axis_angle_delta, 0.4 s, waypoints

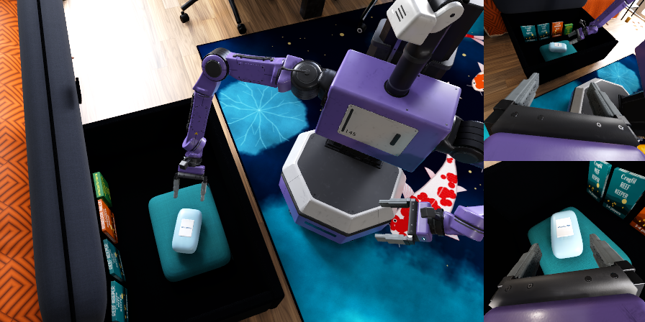R 419 -514 275, 77 27 -58, 33 -94 0, 94. L 350 113 620, 14 -81 -57, -99 -17 0, 94. Camera 846 -102 1592, -44 -20 -88, -44 90 2

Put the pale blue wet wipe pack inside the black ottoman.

right position: -3.3 -1.2 9.5; rotation: 0.65 -0.54 0.54 0.5
left position: 0.0 0.0 0.0; rotation: 0.66 -0.49 0.57 0.1
